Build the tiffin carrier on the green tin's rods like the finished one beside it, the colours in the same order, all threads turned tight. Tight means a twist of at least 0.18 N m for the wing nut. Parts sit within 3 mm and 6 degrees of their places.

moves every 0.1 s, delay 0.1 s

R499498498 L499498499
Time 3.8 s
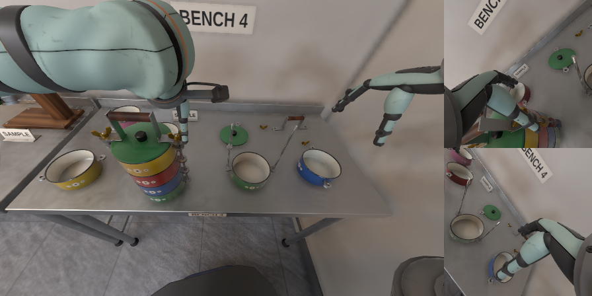C549 R566547307500600500480500598081t513490603i518589604m503590605e621514230 L480562319500600500520500402080t513510603i518411604m503410605e412523279

L499496499
L499492498
L499485498
L499477499
L498471498
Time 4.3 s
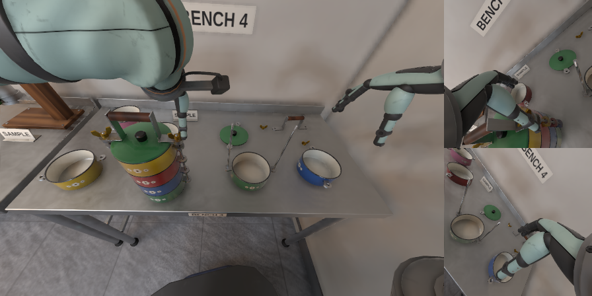C549 R566547307500600500480500598081t513490603i518589604m503590605e621514230 L480558319500600500520500402080t513510603i518411604m503410605e412521278

L495467496501501500500
L488467493501502500500
L479470490502504500500e481495486
R499499499 L469476486503506500500e471503483
L460484482503507500500e463509478
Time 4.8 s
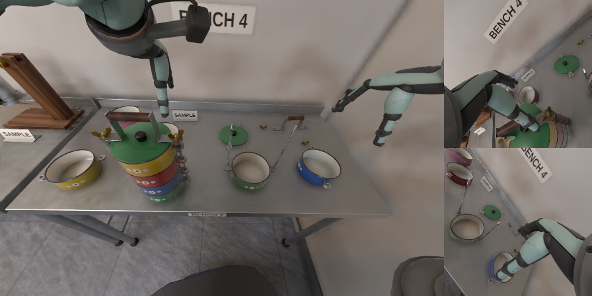C549 R566547307500600500480500598081t513490603i518589604m503590605e621515230 L473542317500600502515502401080t513510603i518411604m503410605e408514272

L454490479503508501500
L452495478503509501500
L452501478503509500500
L452505478503509500500
L452510478503509501500
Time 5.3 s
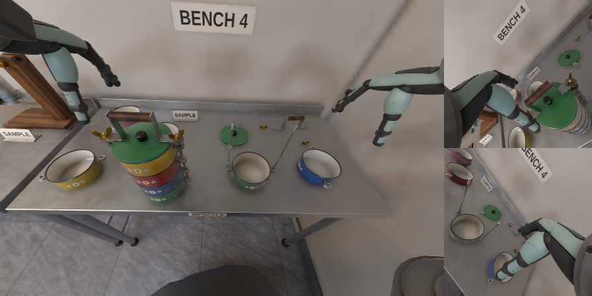C549 R567547307500600500480500598081t513490603i518589604m503590605e621515230 L449539306501600509499509400080t513510603i518411604m503410605e385522255

L453514479503508500500e469525442
L454518479502508499500
L455520479502508500500
L461519481503508501500
L467516483502507501500
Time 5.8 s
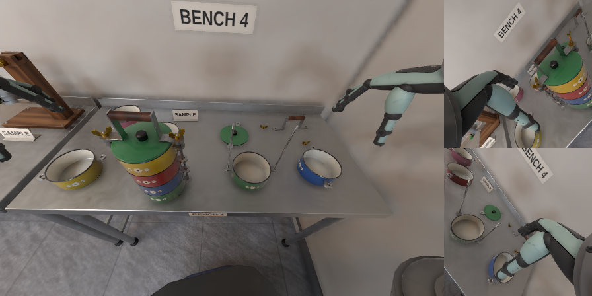C549 R567547307500600500480500598081t513490603i518589604m503590605e622515230 L424549295503599514484515402080t513510603i518411604m503410605e371530218

L474511488502505500500
L482507493502503499500
L490503497501502500500
L495500498
L499499498
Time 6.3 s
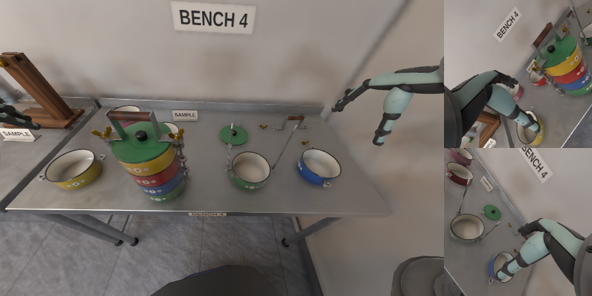C549 R567547308500600499480501598081t513490603i518589604m503590605e621515231 L413554291504598517477518404080t513510603i518411604m503410605e379520193

hold
R501498498
hold
hold
L500498498
hold
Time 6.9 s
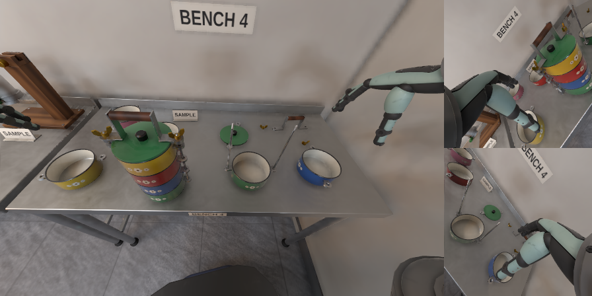C549 R567547307500600500480500598081t513490603i518589604m503590605e621515231 L413554291504598517477517404080t513510603i518411604m503410605e379520193

hold
L501498499
hold
R500498499e499496499 L500497499
R500491498e493482490 L500491498e502490498
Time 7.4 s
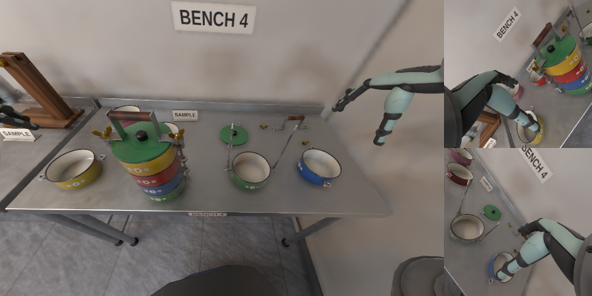C549 R567547307500600500480500598081t513490603i518589604m503590605e621515231 L413554291504598517477517404080t513510603i518411604m503410605e380519193

R501482496501500500500e489468485 L501482497501500500500e504478496
R501477496e490462487 L500477496e502473498
R501478498e493463494 L500478497e499475501
R500484500e495470499 L500484500e497480504
R499493503e496481501 L500493503499500500500e498488504
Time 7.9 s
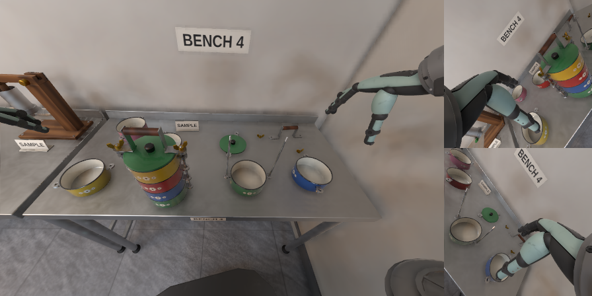C546 R565548313500600500480500598081t513490603i518589604m503590605e616510232 L412555296504598518477518404080t513510603i518411604m503410605e379520198

R500499503499500500500e496493501
Re498500499 L500500501
hold
hold
hold
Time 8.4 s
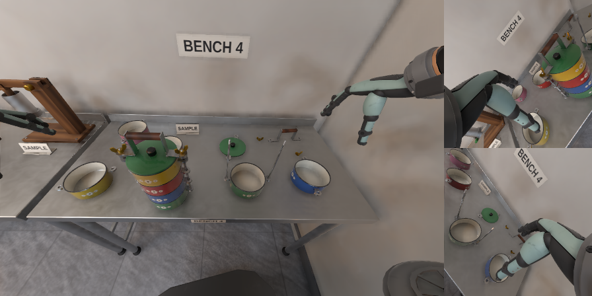C546 R565550315500600499480501598081t513490603i518589604m503590605e614507232 L412556298504599517477517404080t513510603i518411604m503410605e379519199

B494499493
B482496477
B468494460
R505497492 B458493449
B456492446
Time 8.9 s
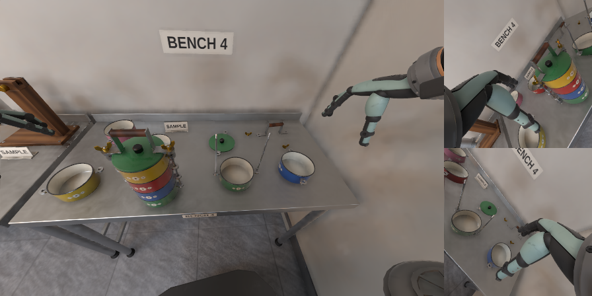C546 R565550314501600499480502598081t513490603i518589604m503590605e616507228 L412557297505599516477517404080t513510603i518411604m503410605e381518196

B461493452
B473495467
B489498485
hold
hold
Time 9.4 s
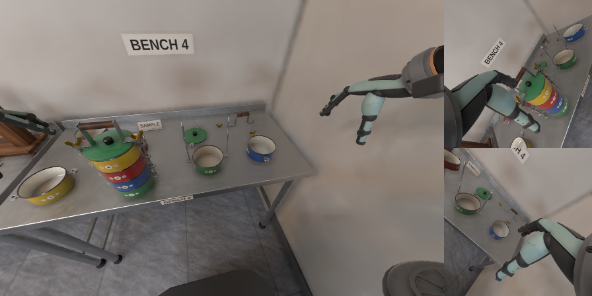C545 R564550316500600500480500598081t513490603i518589604m503590605e613507236 L411556299504598517477518404080t513510603i518411604m503410605e377520202

hold
hold
hold
hold
hold
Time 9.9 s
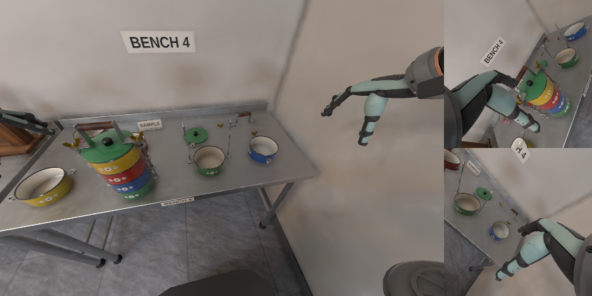C545 R565550315500600500480500598081t513490603i518589604m503590605e613507233 L412556298504598517477518404080t513510603i518411604m503410605e379519200

hold
hold
R500501500501501500500
R500503500e505504507
R500502500e514514515
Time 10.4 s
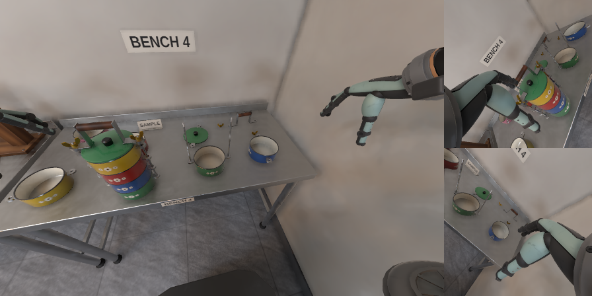C545 R565551315501600500481500598081t513490603i518589604m503590605e614507232 L412556298504599517477517404080t513510603i518411604m503410605e379519199

R500500501500501500500e520522520
Re519525521
Re517525520
Re514522518
Re511518516
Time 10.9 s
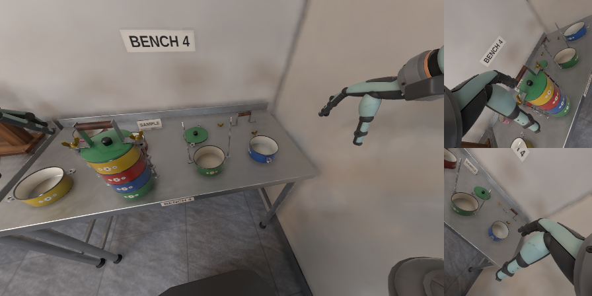C546 R565551316500600500481500598081t513490603i518589604m503590605e623517242 L412556298504599517477517404080t513510603i518411604m503410605e379519199

R500499497500500500500e508516515
R500499498e506514513
R499501501501501500500t500504501i500496501m500496500e504510512
R497508506502503500500t500510501i500490501m500490500e501504511
R495515511502505500500t500511501i500488501m500488500
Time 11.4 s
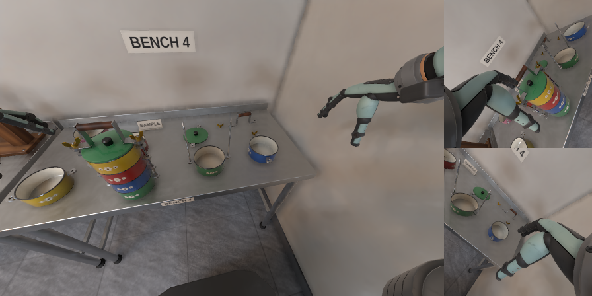C545 R564552317500600501483499598081t513491604i518587605m503588605e627526250 L412556298504598517477517404080t513510603i518411604m503410605e379519199

R493520514503507500500t500513500i500488500m500488500
R492521516504508500500t500511500i500489500m500488500
R492522516505508501500t500511500i500489500m500488500
R492522516505508501500t500513500i500489500m500488500
R492522516504508500500t500512500i500489500m500488500
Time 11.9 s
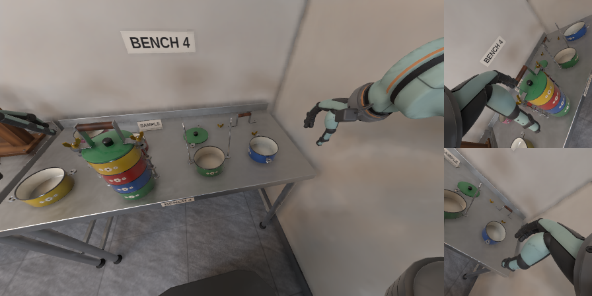C545 R561563325500600507495493600050t513507605i518570606m503571605e626528260 L412557298504599517477517404080t513510603i518411604m503410605e379519199

R492522516504508500500t500511500i500488500m500488500
R492522516505508500500t500510500i500494500m500489500
R492522516505508499500t500503500i500494500m500495500
R492522516504508499500t500504500i500496500m500496500
R492523516504508500500t500502499i500497499m500499499
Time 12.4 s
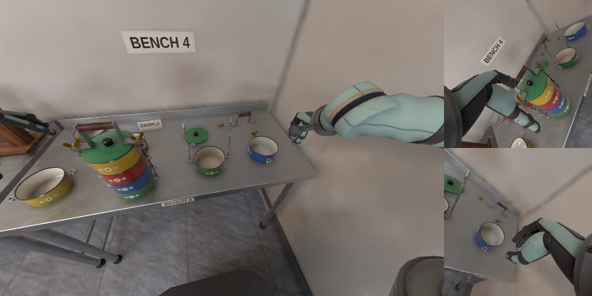C545 R556577335502599515512485598020t513522605i518556606m503555605e622535276 L412557298504598517477517404080t513510603i518411604m503410605e379519199

R492523516505508500500t501514496i500491497m500495498
R492522516505508499500t500502500i500499500m500499500
R492522516504508499500t501508498i500494499m500497500
R492522516504508499500t499495502i500504501m500502501
R492522516504508498500
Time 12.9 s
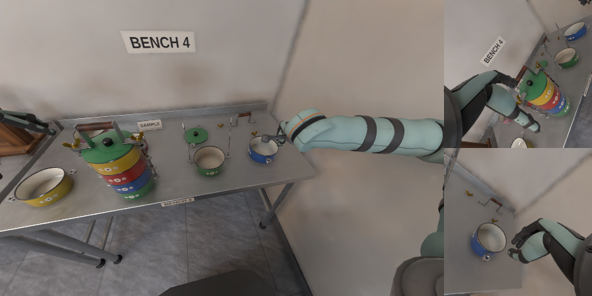C545 R551591345506597521526478594008t513530603i518549605m503551605e615546291 L412557298504598517477517404080t513510603i518411604m503410605e379519199

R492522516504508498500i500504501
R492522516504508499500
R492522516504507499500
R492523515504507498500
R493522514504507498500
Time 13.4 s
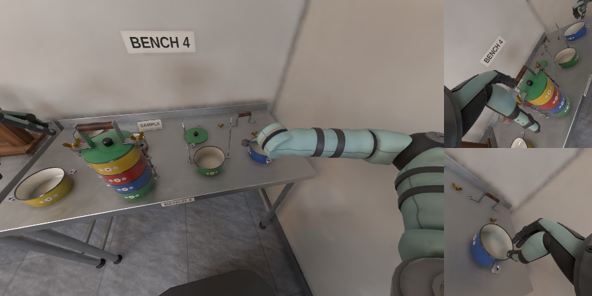C545 R547604355513596527539470587015t512525605i518553605m503553605e605558302 L412557298504598517477517404080t513510603i518411604m503410605e379519199

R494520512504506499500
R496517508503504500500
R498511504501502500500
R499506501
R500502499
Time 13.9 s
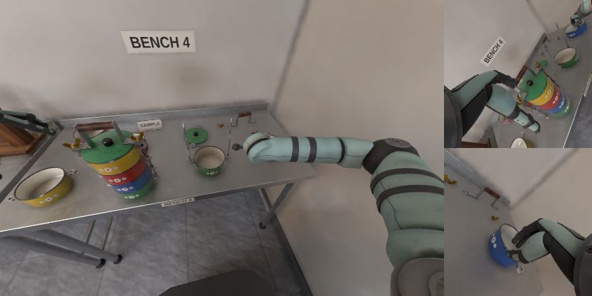C545 R545613360517594529546466582015t512525605i518553605m503553605e597566306 L412557298504598517477517404080t513510603i518411604m503410605e379519199

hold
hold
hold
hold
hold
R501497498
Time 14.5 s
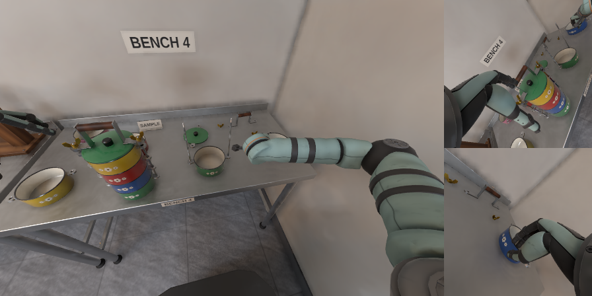C545 R544614360516594529546466582015t512525605i518553605m503553605e597567306 L412557298504598517477517404080t513510603i518411604m503410605e379519199

hold
hold
hold
R503498496500502500500
R507498492501504500500
R511499490501506500500
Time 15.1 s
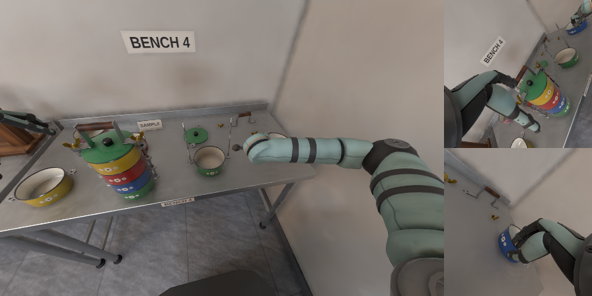C545 R545613360517594529546466582015t512525605i518553605m503553605e597567306 L412557298504598517477517404080t513510603i518411604m503410605e379519199

R514499489500508500500e503497499
R517499494500511500500
R519498502500514500500
R517498514500514499500
R513499523500513499500
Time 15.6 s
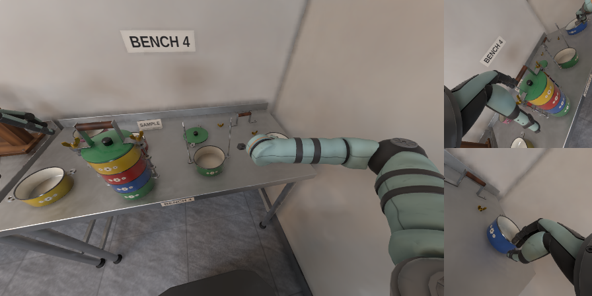C546 R553613356522594527560466572015t512525605i518553605m503553605e599565305 L412556297504598517477517404080t513510603i518411604m503410605e379519199

R509499527500511500500
R506498526500508500500
R504498519501505500500
R502498511501503500500
R501499505
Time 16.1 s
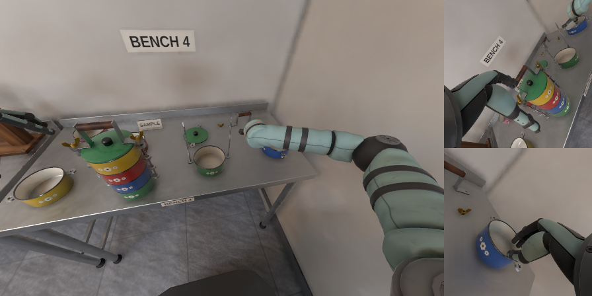C546 R558613369527594522572465560015t512525605i518553605m503553605e593566309 L412556297504599517477517404080t513510603i518411604m503410605e379519198

hold
hold
R500498499
R500499499
R500503499
R500508498
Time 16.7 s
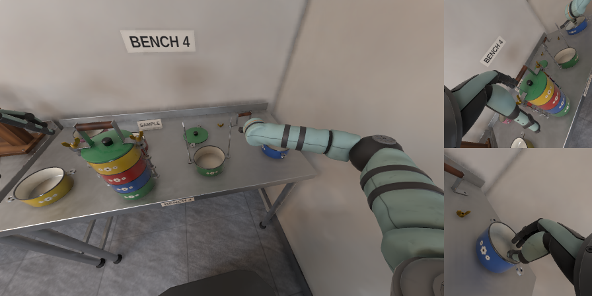C546 R558613371527594522573465559015t512525605i518553605m503553605e592567309 L412556297504598517477517404080t513510603i518411604m503410605e379519198

R500515498500499500500
R500520498
R501523499
R501524499
R500521499
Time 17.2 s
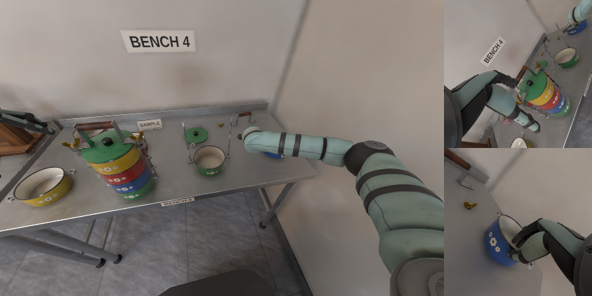C546 R558623371527594522573465559015t512525605i518553605m503553605e591572309 L412556297504598517477517404080t513510603i518411604m503410605e379519198

R500518498
R501512499
R500506499
R500501499
hold
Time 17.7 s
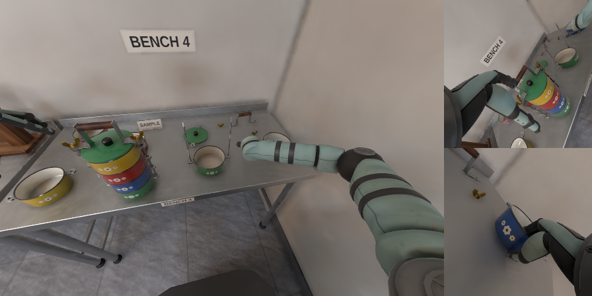C546 R558632371527594522572465559016t512525605i518553605m503553605e589577308 L412556297504598517477517404080t513510603i518411604m503410605e379519198

Rt500504500i500497500m500497500
Rt500507500i500495500m500495500
Ri500495500m500495500
Rt500501500i500494500m500495500
Ri500494500m500495500
Ri500499500m500495500
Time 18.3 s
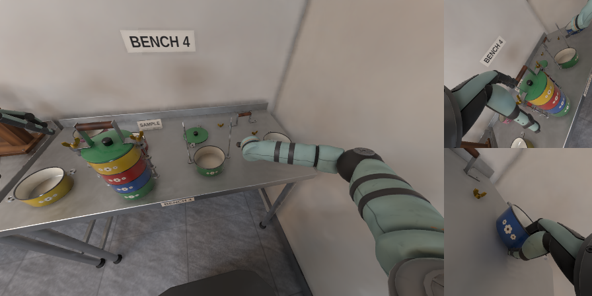C546 R558632371527594522573465559006t512530605i518548606m503548605e589577308 L412556297504598517477517404080t513510603i518411604m503410605e379519198

Rt501504499i500498499m500499500
Rt501510497i500497498m500500499
Rt502514496i499494498m500499498
R501499499t502515495i499493497m500496497
R501498499t501513496
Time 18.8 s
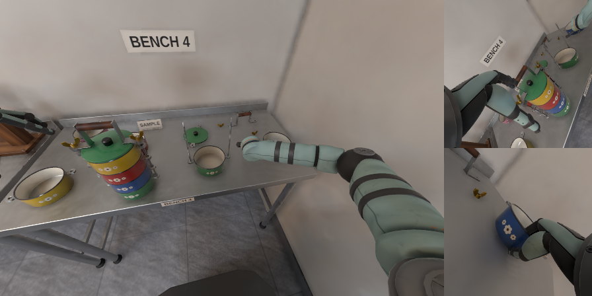C546 R558632371527594522573466560002t513531604i518545605m503546605e589577308 L412556297504598517477517404080t513510603i518411604m503410605e379519198

R501495499i500494498
R500492499
R500488499
R500485499e501491502
R500486499
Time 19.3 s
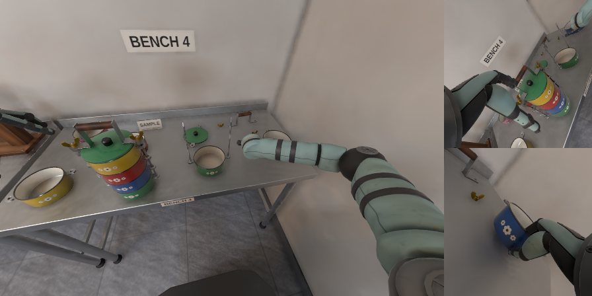C546 R558629370527594522573466560001t512531605i518544605m503546605e590576308 L412556297504599517477517404080t513510603i518411604m503410605e379519198

R500489499
R500493499
R501496499
hold
hold
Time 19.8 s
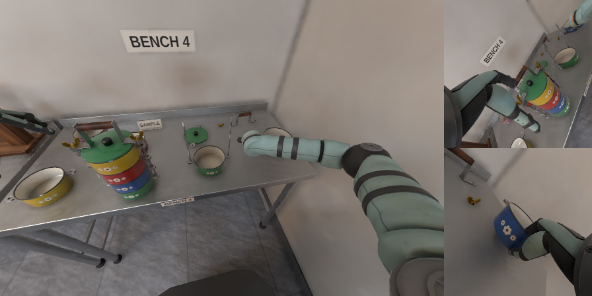C546 R558626371527594522573466560001t512531605i518544605m503546605e591573308 L412556297504598517477517404080t513510603i518411604m503410605e379519198

R500492498
R499485498501499500500
R499475498
R499466498500499499500
R498457498500498499500
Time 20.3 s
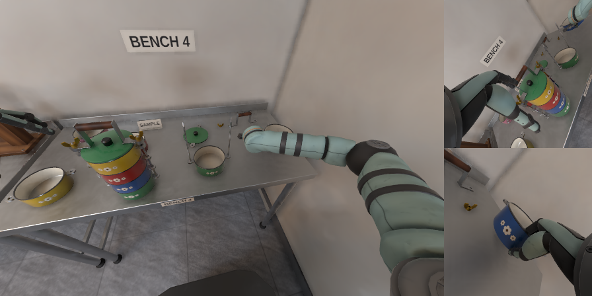C546 R558618370526594522572466560001t512531605i518544605m503546605e592570308 L412556297504599517477517404080t513510603i518411604m503410605e379519198

R497451497
R497448497500498500500
R496450497501497500500
R494454496501495499500
R490459494500492499500
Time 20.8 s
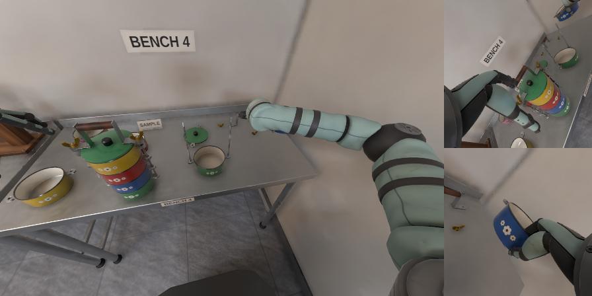C546 R555593369525594524569465564001t512531605i518544605m503546605e594558309 L412556297504598517477517404080t513510603i518411604m503410605e379519198

R486466491501488499500
R482473488501486499500
R479478487501484499500
R478482487501483499500
R478483487502482500500
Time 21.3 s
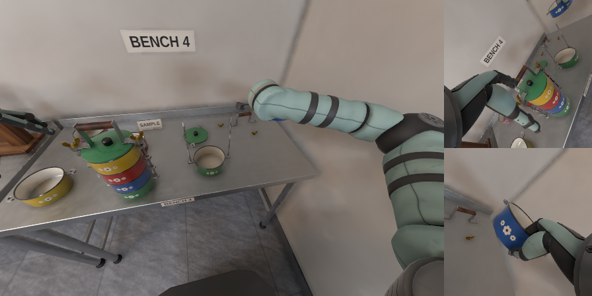C546 R546578364520593530550464579001t512531605i518544605m503546605e596551308 L412556297504599517477517404080t513510603i518411604m503410605e379519198

R478483487502482500500
R478483487501482500500
R477483486501482500500
R477483486502482500500
R478483487502482500500
